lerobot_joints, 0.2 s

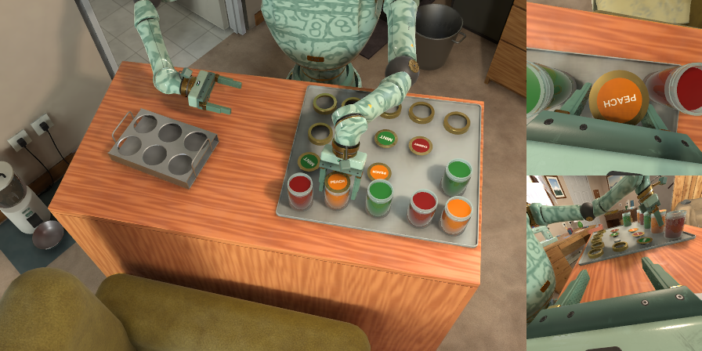R joints 107 67 -117 100 -12 63 -130, 495 -191 90, 5 99 -14, 100 -5 1, 94. L joints 88 13 -49 53 78 -104 -127, 742 167 58, 40 -5 -91, -12 -99 0, 78. Torso joints 236. Base. Camera 1493 250 1297, -51 -20 -84, -23 97 -9
{"right_j1.pos": 107.1, "right_j2.pos": 66.5, "right_j3.pos": -117.0, "right_j4.pos": 99.8, "right_j5.pos": -12.4, "right_j6.pos": 62.7, "right_j7.pos": -129.6, "right_grip.pos": 85, "left_j1.pos": 87.6, "left_j2.pos": 12.6, "left_j3.pos": -48.7, "left_j4.pos": 52.7, "left_j5.pos": 77.9, "left_j6.pos": -104.4, "left_j7.pos": -127.1, "left_grip.pos": 71, "t1.pos": 235.9, "forward.pos": 0.0, "left.pos": 0.0, "turn_left.pos": 0.0}

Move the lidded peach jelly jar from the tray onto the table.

{"right_j1.pos": 107.0, "right_j2.pos": 66.5, "right_j3.pos": -117.0, "right_j4.pos": 99.8, "right_j5.pos": -12.4, "right_j6.pos": 62.7, "right_j7.pos": -129.7, "right_grip.pos": 85, "left_j1.pos": 87.3, "left_j2.pos": 12.7, "left_j3.pos": -48.8, "left_j4.pos": 52.8, "left_j5.pos": 77.5, "left_j6.pos": -103.8, "left_j7.pos": -127.4, "left_grip.pos": 71, "t1.pos": 236.0, "forward.pos": -0.1, "left.pos": 0.0, "turn_left.pos": 0.0}
